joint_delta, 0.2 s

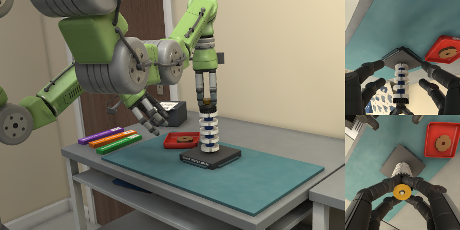R joints -22 28 42 44 116 153 97, 587 4 1065, 0 -1 -100, 76 65 0, 0, tips 20 -9 146, 18 7 145, -18 9 146, -18 -7 145. L joints 2 -29 47 99 61 -109 -95, 488 101 1009, 44 -43 -79, 69 72 0, 65, tips 18 40 146, 18 -40 147, -18 -40 147, -18 40 147. Torso joints 807. Base. Camera -279 -789 1353, 65 71 -27, 72 -69 -7

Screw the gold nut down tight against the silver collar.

R499493500510501501796499t499509496i500488494m500485493r500512494 L500499498501499503497501t500500500i500500500m500500500r500500500 T502 B500500500
